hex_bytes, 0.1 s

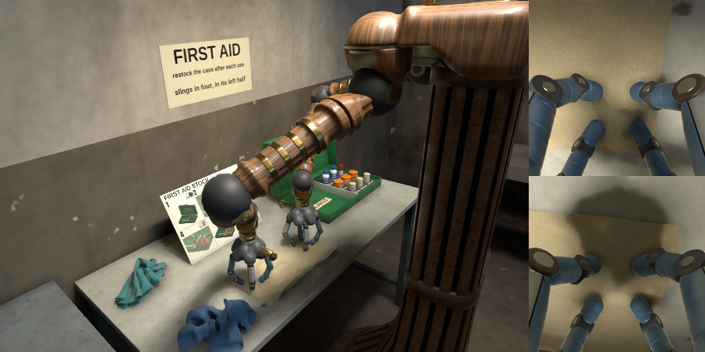R 119 859 1274, 0 100 0, 99 0 11, 55, tips 0 -37 179, 37 0 179, 0 37 179, -38 0 179. L -90 859 1050, 0 100 0, 11 0 -99, 50, tips 0 34 179, 35 0 179, 0 -35 179, -35 0 179. Base. Camera 1678, -2 40 92, 100 5 0

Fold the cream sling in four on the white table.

8028007DE800800800A4B8007AB7FD8448007FF7FF8547FC7AE7FE7FB8018027D9800800800AAB80085E7FC8477FF8008047AA7FA7A68047FE800800800
